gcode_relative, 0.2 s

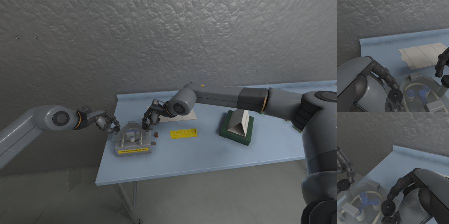R 571 -36 981, -10 55 -83, 99 6 -8, 17, tips 16 23 123, 26 70 125, 6 44 74, -13 41 66. L 586 99 981, -13 -56 -82, -99 10 9, 10, tips 17 -27 123, 25 -62 124, 6 -45 63, -14 -43 56. Base. Head -14 39. Camera 132 -22 1406, 75 -19 -63, -25 -97 0

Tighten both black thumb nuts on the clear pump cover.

T1 G91 G1 X0.0 Y0.0 Z0.0 A0.0 B0.0 C0.0 S14.0
T1 M100 (thumb) 0.2 4.0 0.1
T1 M100 (index) -0.8 -5.1 0.0
T2 G91 G1 X0.0 Y0.0 Z0.0 A0.0 B0.0 C0.0 S0.0
T2 M100 (thumb) -0.1 2.0 1.0
T2 M100 (index) 0.0 -2.0 1.0
